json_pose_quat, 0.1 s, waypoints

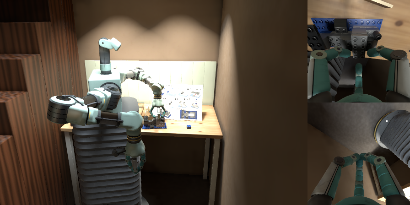R 149 -518 170, 1 -1 -100, 14 99 0, 0, tips 0 -6 146, 7 6 146, -6 6 147. L 372 234 78, -1 -18 -98, 90 42 -8, 40, tips 0 30 133, 25 -15 133, -22 -13 131. Base. Camera 107 -1402 810, 13 93 -34, 99 -14 -1
{"right": {"position": [0.149, -0.518, 0.170], "rotation": [0.003, 0.069, 0.998, -0.003], "gripper": 0.000, "thumb": [0.000, -0.006, 0.146], "index": [0.007, 0.006, 0.146], "middle": [-0.006, 0.006, 0.147]}, "left": {"position": [0.372, 0.234, 0.078], "rotation": [0.043, 0.532, 0.842, -0.078], "gripper": 0.040, "thumb": [0.000, 0.030, 0.133], "index": [0.025, -0.015, 0.133], "middle": [-0.022, -0.013, 0.131]}, "base": [0.000, 0.000, 0.000]}

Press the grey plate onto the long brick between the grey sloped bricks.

{"right": {"rotation": [0.005, 0.067, 0.998, -0.004], "thumb": [0.000, -0.002, 0.145], "index": [0.003, 0.004, 0.144], "middle": [-0.002, 0.003, 0.144]}, "left": {"position": [0.372, 0.234, 0.086], "rotation": [0.042, 0.535, 0.840, -0.077], "gripper": 0.042, "thumb": [0.000, 0.029, 0.133], "middle": [-0.025, -0.014, 0.133]}, "base": [-0.001, 0.000, 0.000]}
